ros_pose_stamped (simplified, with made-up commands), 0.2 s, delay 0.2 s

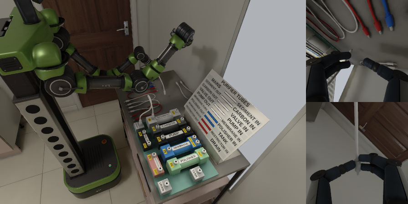R 767 -16 1292, 7 95 -29, -72 25 65, 5, tips 0 -11 126, 12 11 130, -12 12 130. L 651 18 961, 20 -57 -80, 67 67 -32, 25, tips 0 22 130, 12 -21 131, -12 -21 131. Base. Camera 224 -945 1757, 28 66 -70, 92 -38 1
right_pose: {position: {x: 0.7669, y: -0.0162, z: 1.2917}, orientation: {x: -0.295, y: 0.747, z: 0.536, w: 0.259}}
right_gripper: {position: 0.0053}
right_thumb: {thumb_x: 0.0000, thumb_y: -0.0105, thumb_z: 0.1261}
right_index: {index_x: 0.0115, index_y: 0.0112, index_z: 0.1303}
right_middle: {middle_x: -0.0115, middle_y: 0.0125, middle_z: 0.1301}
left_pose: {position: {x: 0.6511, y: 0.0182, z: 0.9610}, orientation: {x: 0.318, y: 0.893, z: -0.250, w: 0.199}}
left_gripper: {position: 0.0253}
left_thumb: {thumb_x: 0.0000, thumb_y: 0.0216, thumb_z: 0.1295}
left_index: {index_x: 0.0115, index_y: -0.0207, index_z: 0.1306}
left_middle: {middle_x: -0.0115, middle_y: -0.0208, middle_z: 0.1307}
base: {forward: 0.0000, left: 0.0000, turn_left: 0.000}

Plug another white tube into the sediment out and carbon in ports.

right_pose: {position: {x: 0.7668, y: -0.0194, z: 1.2570}, orientation: {x: -0.266, y: 0.737, z: 0.562, w: 0.265}}
right_gripper: {position: 0.0000}
right_thumb: {thumb_x: 0.0000, thumb_y: 0.0049, thumb_z: 0.1153}
right_index: {index_x: 0.0115, index_y: -0.0029, index_z: 0.1214}
right_middle: {middle_x: -0.0115, middle_y: -0.0027, middle_z: 0.1213}
left_pose: {position: {x: 0.6546, y: 0.0113, z: 0.9612}, orientation: {x: 0.318, y: 0.893, z: -0.250, w: 0.199}}
left_gripper: {position: 0.0254}
left_thumb: {thumb_x: 0.0000, thumb_y: 0.0218, thumb_z: 0.1299}
left_index: {index_x: 0.0115, index_y: -0.0210, index_z: 0.1308}
left_middle: {middle_x: -0.0115, middle_y: -0.0211, middle_z: 0.1309}
base: {forward: 0.0001, left: 0.0000, turn_left: 0.000}
